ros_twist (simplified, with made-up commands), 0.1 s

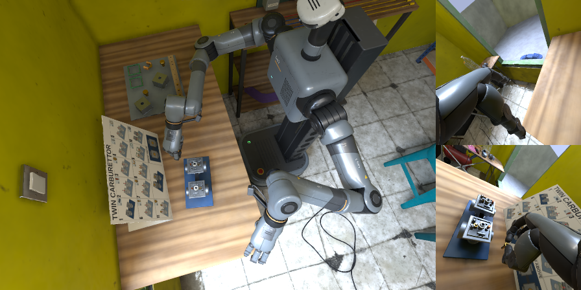R 602 99 133, -1 0 -100, 57 82 -1, 0, tips 17 35 108, 25 55 109, 6 44 68, -13 42 60. L 424 509 238, 1 0 -100, -64 -77 0, 96, tips 17 13 122, 29 -106 123, 6 -107 125, -18 -107 121. Base. Camera 523 502 1064, -8 -38 -92, -96 29 -3

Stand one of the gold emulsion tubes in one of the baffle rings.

right_twist: {linear: {x: -0.039, y: 0.260, z: 0.053}, angular: {x: -0.01, y: 0.02, z: 0.05}}
right_gripper: {position: 0.000}
right_thumb: {thumb_x: 0.000, thumb_y: 0.000, thumb_z: 0.000}
right_index: {index_x: 0.000, index_y: 0.000, index_z: 0.000}
right_middle: {middle_x: 0.000, middle_y: 0.000, middle_z: 0.000}
right_ring: {ring_x: 0.000, ring_y: 0.000, ring_z: 0.000}
left_twist: {linear: {x: 0.000, y: 0.000, z: 0.000}, angular: {x: 0.00, y: 0.00, z: 0.00}}
left_gripper: {position: 0.096}
left_thumb: {thumb_x: 0.000, thumb_y: 0.000, thumb_z: 0.000}
left_index: {index_x: 0.000, index_y: 0.000, index_z: 0.000}
left_middle: {middle_x: 0.000, middle_y: 0.000, middle_z: 0.000}
left_ring: {ring_x: 0.000, ring_y: 0.000, ring_z: 0.000}
cmd_vel: {linear: {x: 0.000, y: 0.000}, angular: {z: 0.00}}
